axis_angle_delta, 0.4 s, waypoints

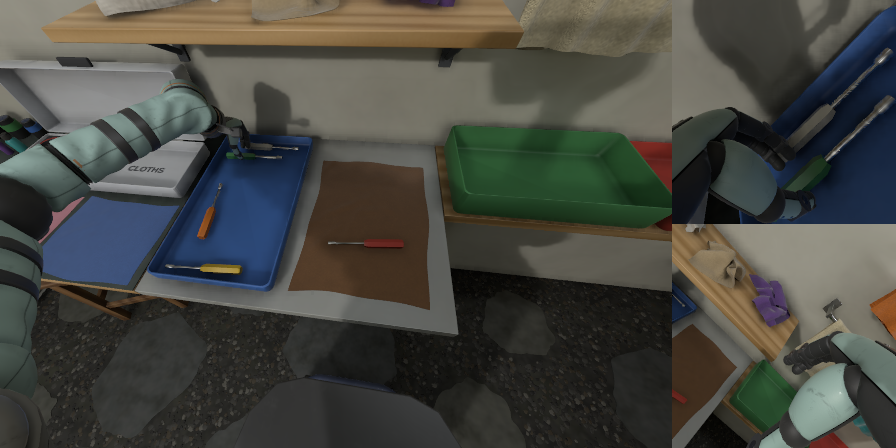R 330 -94 545, 0 0 -100, 100 0 0, 81, tips 13 -10 103, 18 89 104, 3 90 105. L 687 348 36, 0 0 -100, -100 -5 0, 31, tips 13 -17 105, 18 -61 105, 3 -61 105. Base. Head 9 41. Camera 212 13 455, 54 11 -83, 14 -99 -4

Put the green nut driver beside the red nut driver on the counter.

right position: 0.0 0.0 0.0; rotation: 1.00 0.02 -0.01 0.1
left position: 0.1 -0.1 -1.6; thumb: 0.0 0.0 0.0; index: 0.0 -0.1 0.0; middle: 0.0 -0.1 0.0
base: 0.0 0.0 0.0
head: -0.1 0.0
